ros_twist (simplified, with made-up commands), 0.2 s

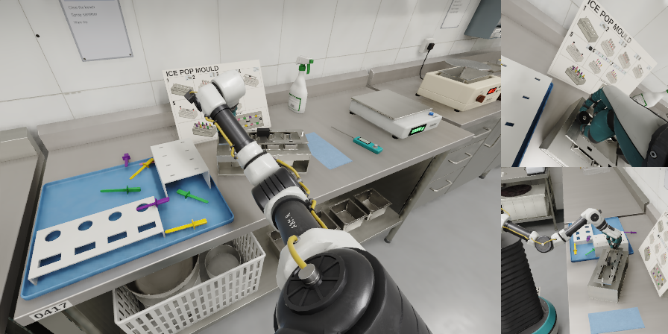R 521 -634 1038, 0 0 -100, 72 -69 0, 8, tips 4 32 123, 20 64 125, 7 45 63, -10 42 56, -22 42 51. Base. Head -57 38. Camera 56 -77 1470, 41 -66 -63, -84 -54 3

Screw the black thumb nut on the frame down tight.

twist: {linear: {x: -0.001, y: -0.001, z: -0.003}, angular: {x: 0.02, y: 0.00, z: -0.50}}
gripper: {position: 0.000}
thumb: {thumb_x: 0.017, thumb_y: -0.013, thumb_z: 0.006}
index: {index_x: -0.005, index_y: 0.024, index_z: 0.019}
middle: {middle_x: 0.000, middle_y: 0.000, middle_z: 0.000}
ring: {ring_x: -0.005, ring_y: 0.005, ring_z: -0.004}
little: {little_x: 0.000, little_y: 0.000, little_z: 0.000}
cmd_vel: {linear: {x: 0.001, y: 0.001}, angular: {z: 0.00}}
head: {pan: 0.00, tilt: 0.00}
